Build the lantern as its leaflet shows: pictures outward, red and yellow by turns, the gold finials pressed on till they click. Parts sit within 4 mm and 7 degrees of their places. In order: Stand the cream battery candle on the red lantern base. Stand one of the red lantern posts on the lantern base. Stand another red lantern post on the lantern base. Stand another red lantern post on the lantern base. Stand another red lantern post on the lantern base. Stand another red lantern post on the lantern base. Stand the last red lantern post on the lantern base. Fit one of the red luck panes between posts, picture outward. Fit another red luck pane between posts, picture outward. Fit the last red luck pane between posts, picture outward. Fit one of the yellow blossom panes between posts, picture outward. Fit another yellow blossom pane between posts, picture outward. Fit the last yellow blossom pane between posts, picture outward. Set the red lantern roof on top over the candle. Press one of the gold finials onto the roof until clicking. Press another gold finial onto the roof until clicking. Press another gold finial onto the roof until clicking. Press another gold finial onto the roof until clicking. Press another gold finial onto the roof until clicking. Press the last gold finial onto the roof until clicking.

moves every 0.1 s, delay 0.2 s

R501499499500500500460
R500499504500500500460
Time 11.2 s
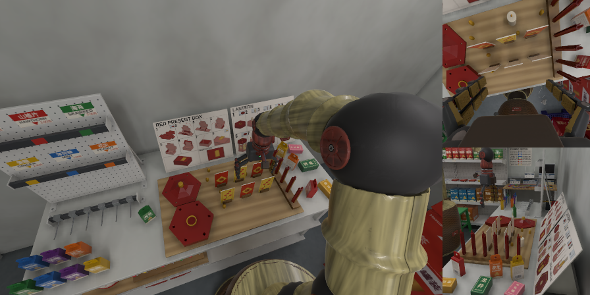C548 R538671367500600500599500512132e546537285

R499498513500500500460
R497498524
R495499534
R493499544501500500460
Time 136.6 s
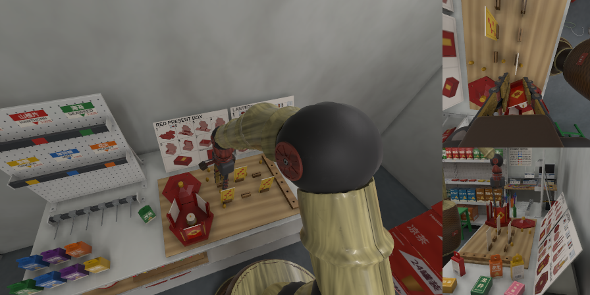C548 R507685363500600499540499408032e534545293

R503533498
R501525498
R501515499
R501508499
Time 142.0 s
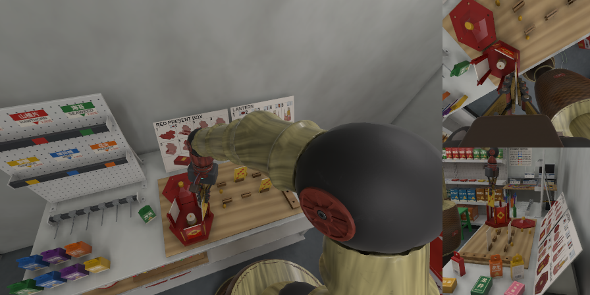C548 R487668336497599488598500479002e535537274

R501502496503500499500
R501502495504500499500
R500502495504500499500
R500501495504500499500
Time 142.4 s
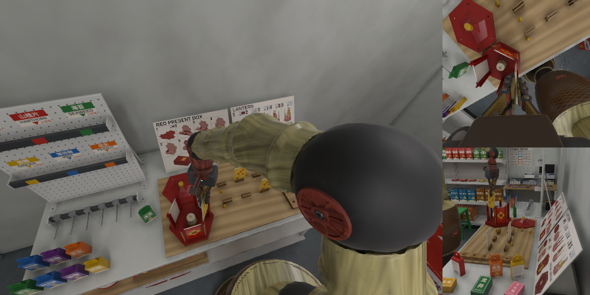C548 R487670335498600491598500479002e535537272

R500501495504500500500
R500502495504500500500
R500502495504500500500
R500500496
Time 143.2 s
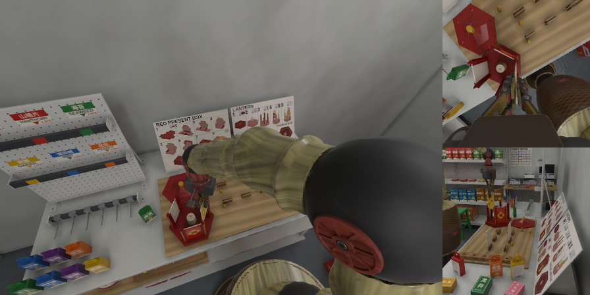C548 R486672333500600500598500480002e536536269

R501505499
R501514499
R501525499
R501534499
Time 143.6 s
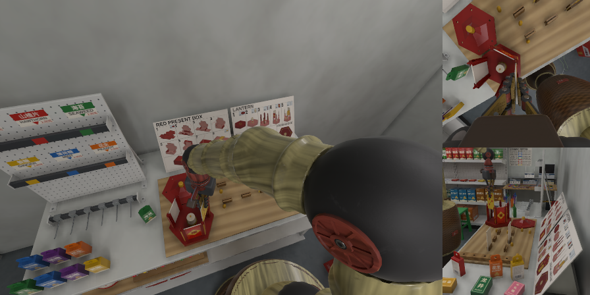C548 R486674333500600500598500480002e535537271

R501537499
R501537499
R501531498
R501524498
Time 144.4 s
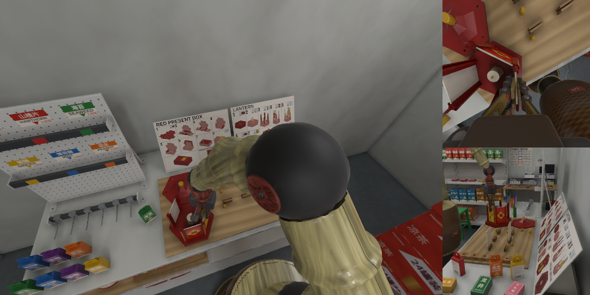C548 R486699333500600500598500480002e525546284

hold
hold
R501499499500500500516
hold
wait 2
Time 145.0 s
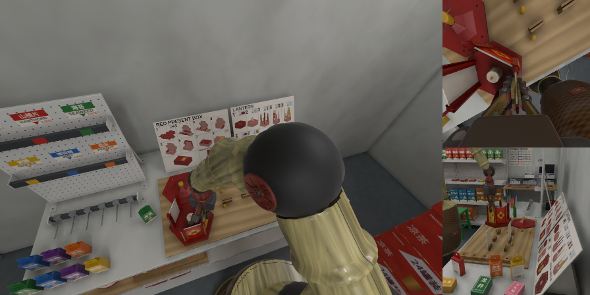C548 R486700333500600500598500480002e524546284

hold
hold
hold
hold
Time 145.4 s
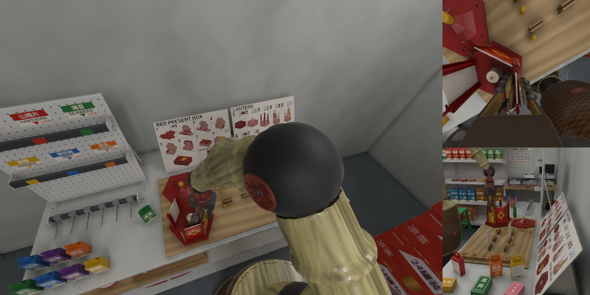C548 R486700333500600500598500480022e525546284

hold
hold
R501489499
R501479499
R501468499
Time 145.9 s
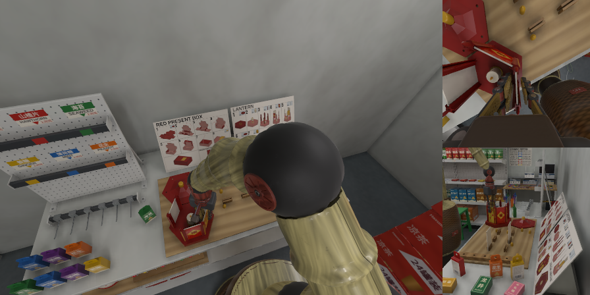C548 R486698332500600500598500480022e525545283

R503460500500501500500
R511455506500503500500
R521456513500506500510
R534468521499511499500
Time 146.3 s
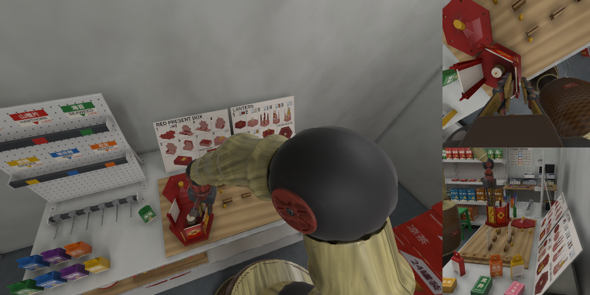C548 R488683334500600501597501478022e533539274

R545483528499514499500
R551493532500517499500
R552497531500519499500
R552498530500520499500
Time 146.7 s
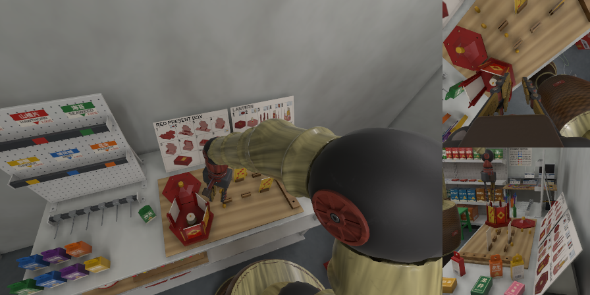C548 R505674345499600500591501459032e540537273

R552499531501521499500
R552500531501522498500
R553501531501522498500
R552503531501522499500
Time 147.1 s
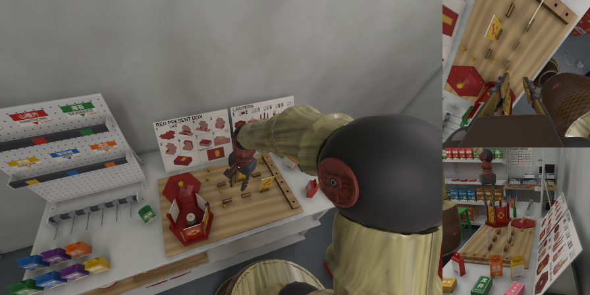C548 R526674359499600499574500433032e544538280

R552507531500521499500
R550514530500520498500
R547522528501518498500
R539533522501515499500
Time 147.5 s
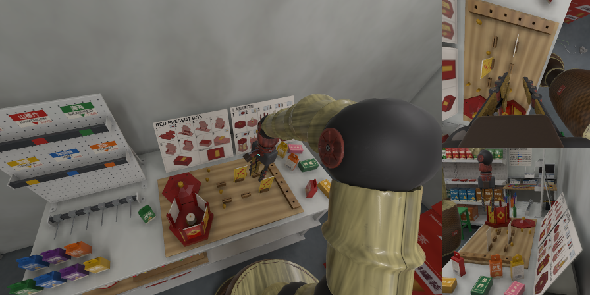C548 R547677372499600499549500413032e549542291

R530541516501512499500
R517543508501508499500
R506540502501505499500
R501532499
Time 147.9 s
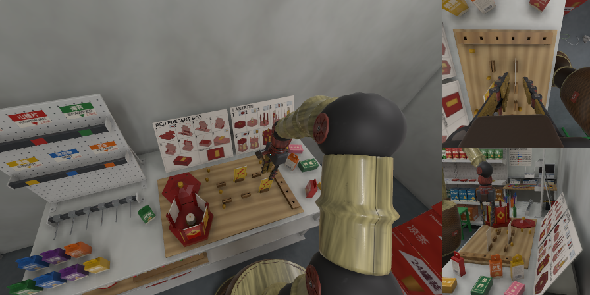C549 R560694379499600499533499406032e554551305

R500524499
R500515499
R501508499
R501502499
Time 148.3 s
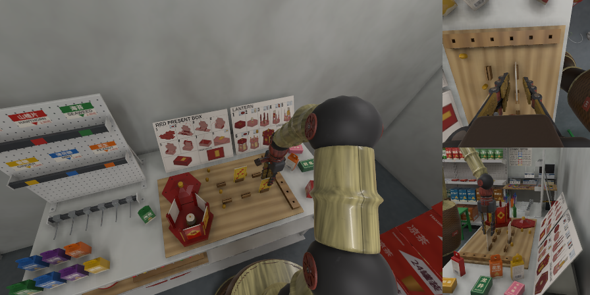C549 R560705380500600499531499405032e555556312

R500500499
hold
hold
hold
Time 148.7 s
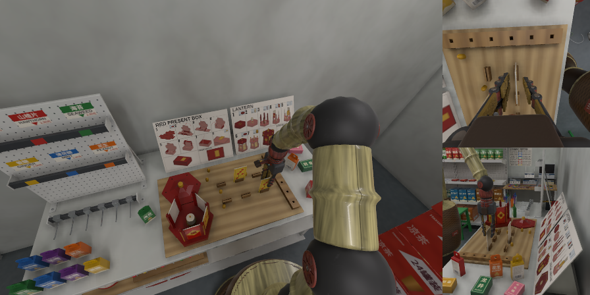C549 R560706380500600500531500405032e555556312

hold
hold
R500499498
hold
hold
hold
R500498499500500500468
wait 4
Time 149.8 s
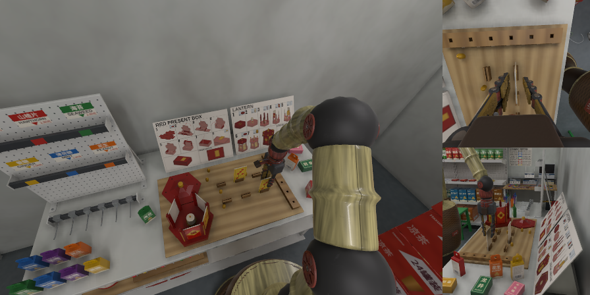C549 R560706380500600500531500405032e555556312

hold
hold
hold
hold
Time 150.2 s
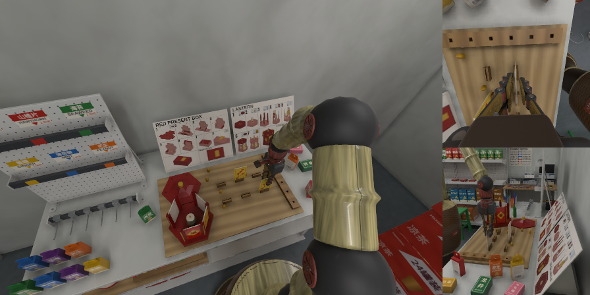C549 R560706380500600500531500405002e555556312

hold
hold
hold
hold
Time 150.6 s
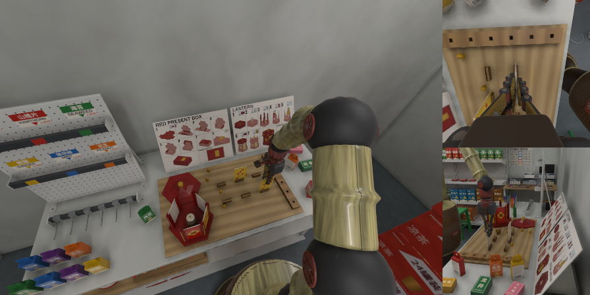C549 R560706380500600500531500405002e555556312

hold
R500489499
R500479499500499500500
R500466499500494500500
R498456499500488499500
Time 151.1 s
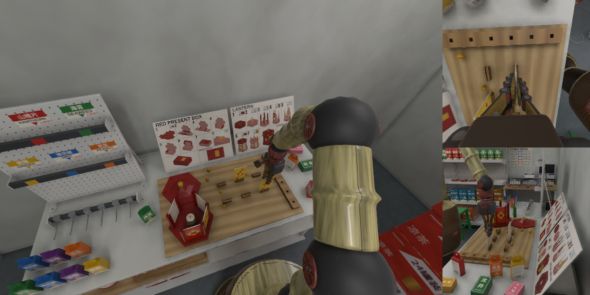C549 R560703379500600500531500405002e554554309

R495445498500479499500
R490442496500472499500
R484444496500468499500
R478449494499466498500
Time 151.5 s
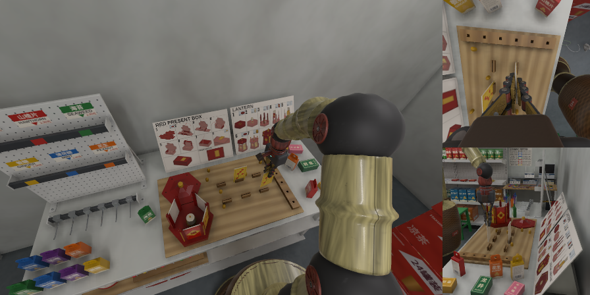C549 R558684379501600501552500415002e552545297

R473457493498464498500
R469463492498464499500
R465471490498465499500
R463477489499465499500
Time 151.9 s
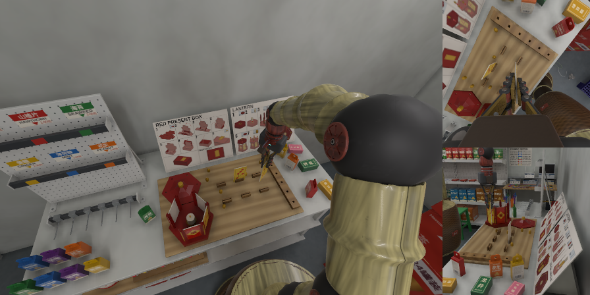C548 R548664377503600501587498451002e548538286

R462484488499464499500
R461488488499464499500
R461493489498465499500
R461496489498465499500
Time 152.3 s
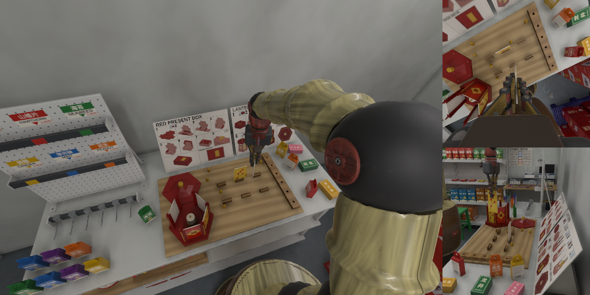C548 R532655372505600502600495502002e544536279

R461498489498465499500
R461498488498465499500
R460499488497465499500
R459499488497465499500
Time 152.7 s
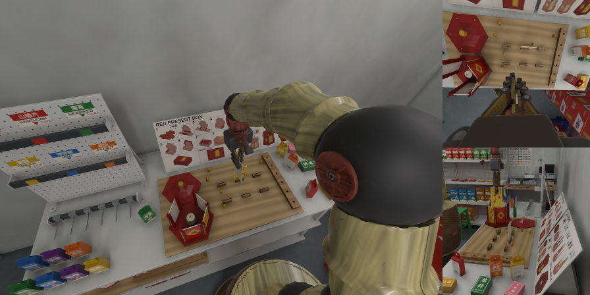C548 R515654367507600503585493553002e540536278

R458499488498465499500
R458498487498465499500
R456498486497465498500
R453499485497466498500
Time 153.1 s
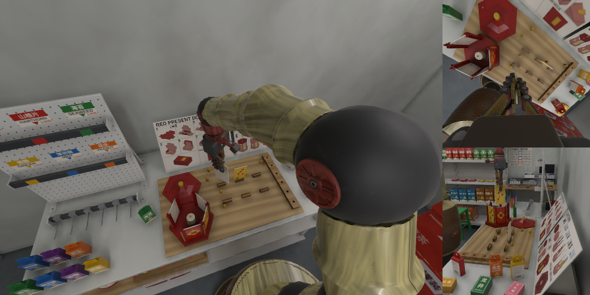C548 R497654362509600503546493589002e534536278

R449501485497467499500
R448503485496469499500
R454506487497474499500
R462510489498480500500
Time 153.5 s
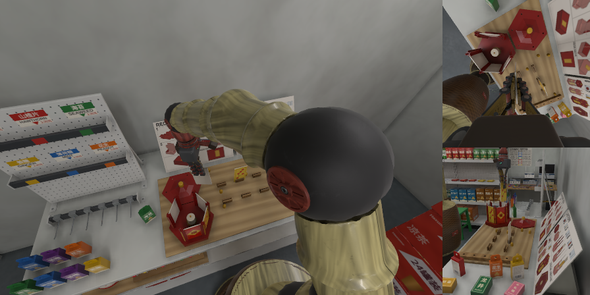C548 R475654356511599504497497600002e525539281

R477514492499487501500
R489515495499493501500
R498512497
R500506499
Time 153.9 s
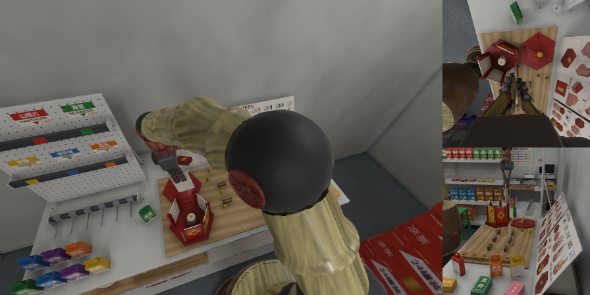C548 R462660352512599504470500595002e519542284

R501502499
hold
hold
hold
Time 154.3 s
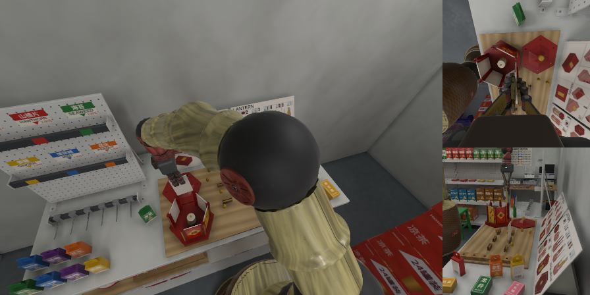C548 R461663352511599503469500595002e518542284

hold
hold
R503498500
hold
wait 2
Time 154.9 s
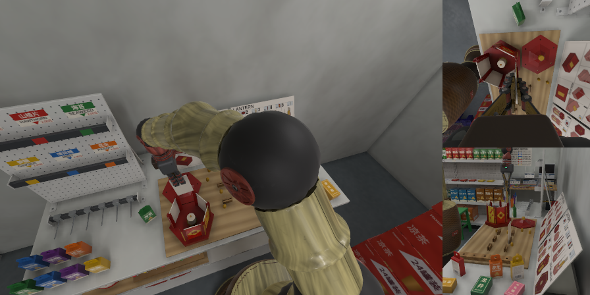C548 R461663352511599503469500595002e518542284

hold
R501501499
R500503499
R500504499
R500504499
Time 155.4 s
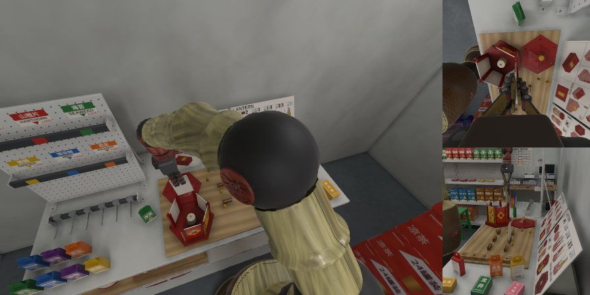C548 R461664352511599503469500595002e517543285

R500504498
R500504498
R500503499
R500503499
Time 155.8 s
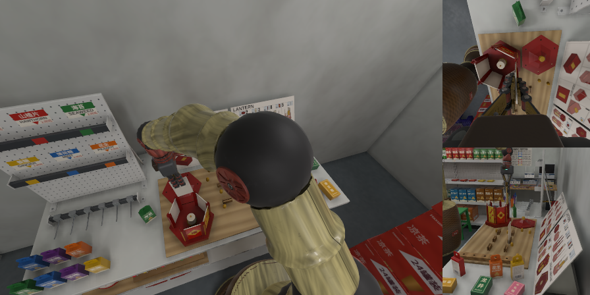C548 R460667352511599503469500595002e516543286

R500503499
R502503499500499501500
R504502499499499503500
R506501500499500504500
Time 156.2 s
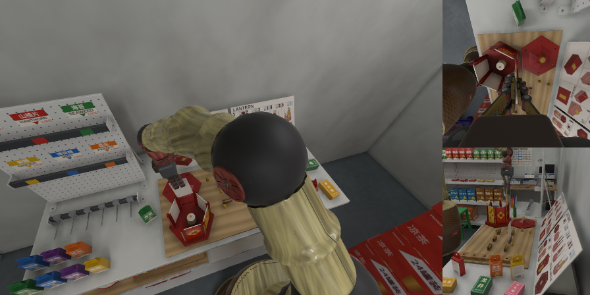C548 R460669352511599503469500595002e516544286

R506501501499501504500
R505502500499500504500
R505502500499500504500
R505501500499500504500
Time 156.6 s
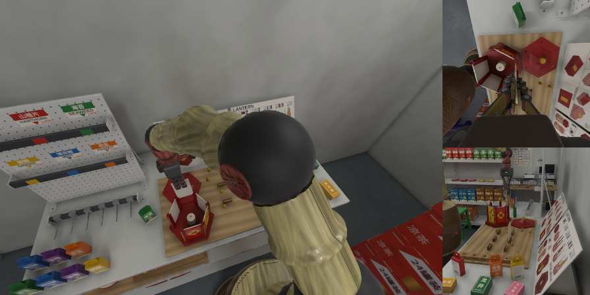C548 R462670353505600502469500595002e518544287

R505501501499500504500
R504500500
hold
hold
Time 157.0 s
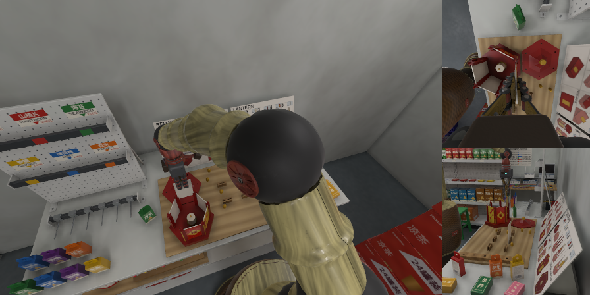C548 R463672353500600500469500595002e520543287

hold
hold
R502507499
R502517499
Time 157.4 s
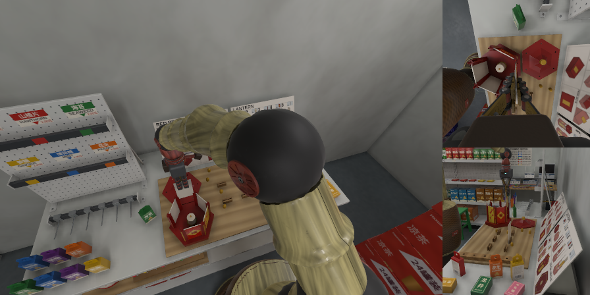C548 R463672353500600500469500595002e520543287

R502528499
R501534499
R502538499
R502535499
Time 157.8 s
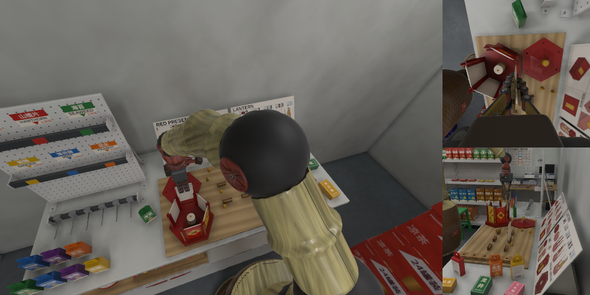C548 R463684353500600500469500595002e516547291

R502529498
R502521498
R502513498
R502507499
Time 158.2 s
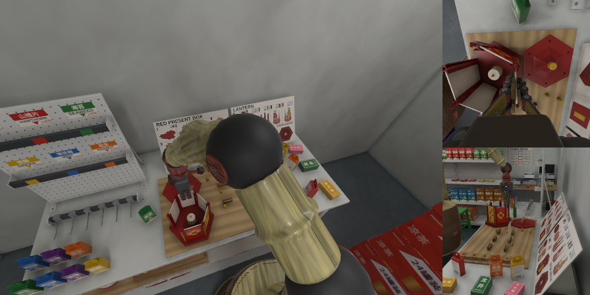C549 R464697353500600500469500595002e512553296

hold
hold
hold
R502499499500500500516
hold
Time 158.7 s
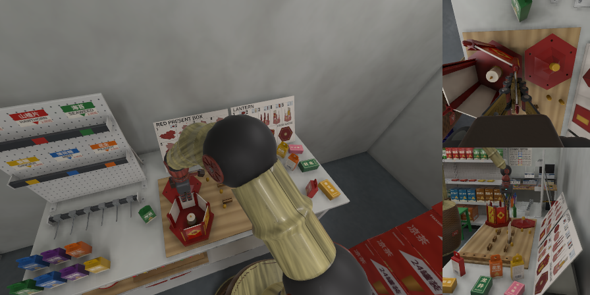C548 R464699353500600500469500595002e511554297

hold
R501499499
hold
hold
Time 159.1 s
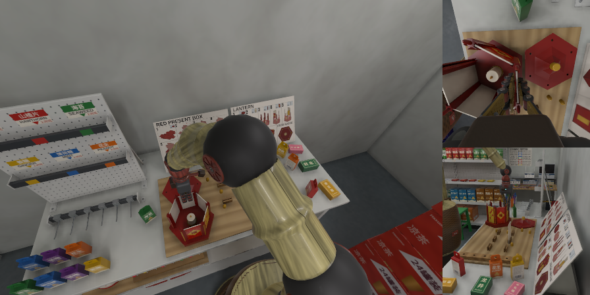C548 R464700353500600500469500595015e511554298

hold
hold
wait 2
R501490499
R501479499
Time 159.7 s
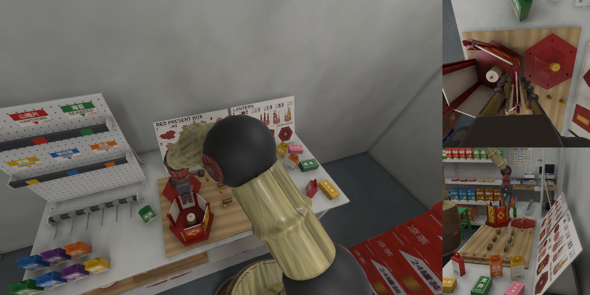C548 R464699353500600500469500595022e511554297

R501467499
R503459500
R512456506
R524458514500500500510
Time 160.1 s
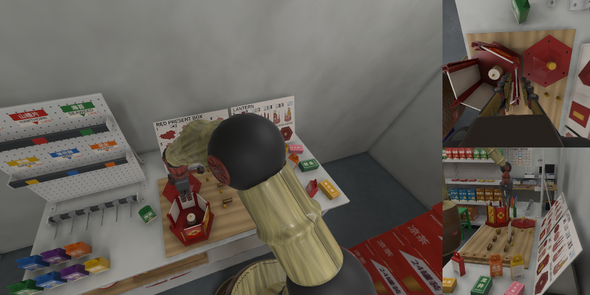C549 R464690353500600500469500595022e516548292

R537470523
R546483530
R551493532499500499500
R551496532
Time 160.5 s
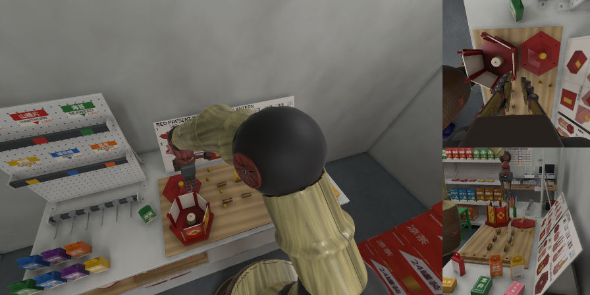C548 R475675361499600501469499595022e525544291

R552497532
R552499532
R552502532
R551507531
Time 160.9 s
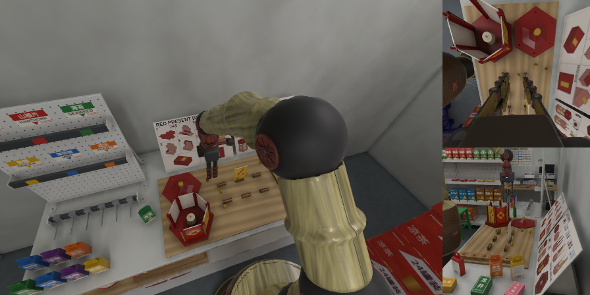C549 R497673375499600499469500595032e532545296

R550514530
R547521529
R539533524
R530542518
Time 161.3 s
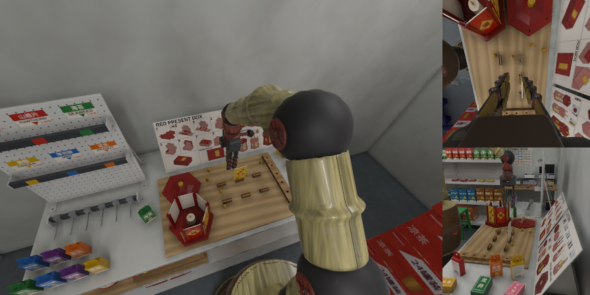C549 R517678388499600499469501595032e538549307

R517543509
R507540502
R502532499
R501525498
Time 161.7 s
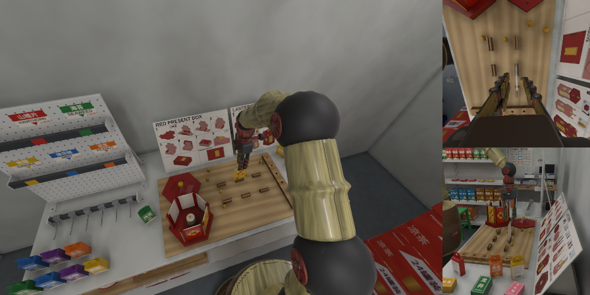C549 R527695395499600499469501595032e540558317

R501515499
R501508499
R501502499
hold
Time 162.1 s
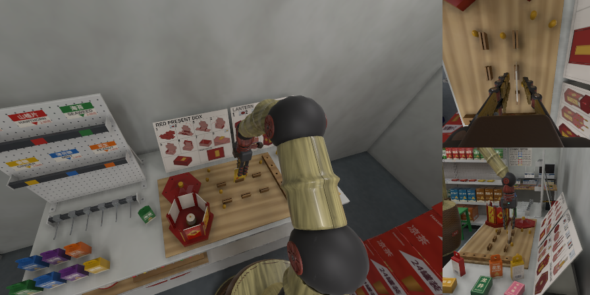C549 R527705395500600500469500595032e539562321

R501499499
hold
hold
hold
hold
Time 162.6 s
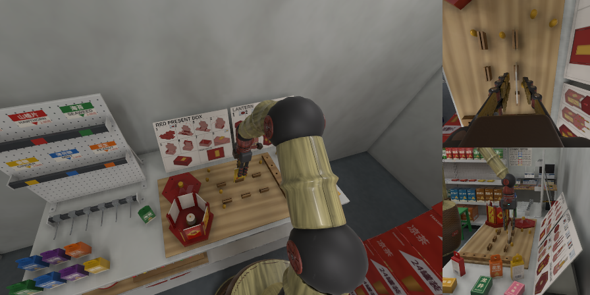C549 R527706395500600500469500595032e539562321

R501499499500500500468
hold
hold
hold
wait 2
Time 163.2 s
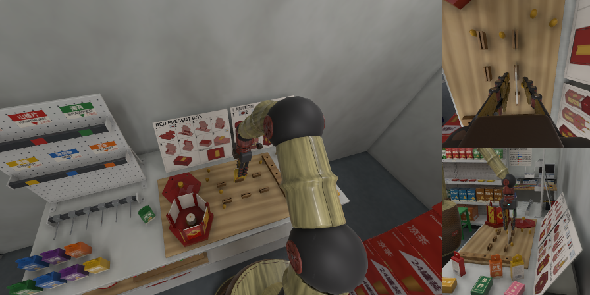C549 R527706395500600500469500595030e539562321

hold
hold
hold
hold
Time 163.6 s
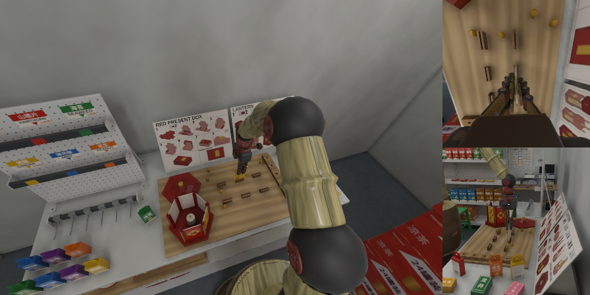C549 R527706395500600500469500595002e539562321

hold
hold
hold
hold
